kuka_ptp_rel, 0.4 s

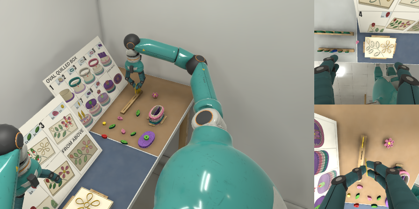R joints 98 91 -46 85 -84 107 9, 531 -443 105, -1 -1 -100, -98 -21 1, 0, tips 0 -8 145, 12 6 146, -12 7 146. L joints 147 91 -71 109 -55 116 -31, 400 277 260, 0 0 -100, 0 -100 0, 126, tips 0 75 145, 12 -74 147, -12 -74 147. Torso joints 312. Base. Camera -52 467 915, 34 -67 -66, -89 -45 -1

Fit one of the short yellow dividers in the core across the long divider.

R: PTP_REL {A1 -2.92, A2 4.80, A3 1.97, A4 8.19, A5 4.07, A6 -1.19, A7 -12.19}
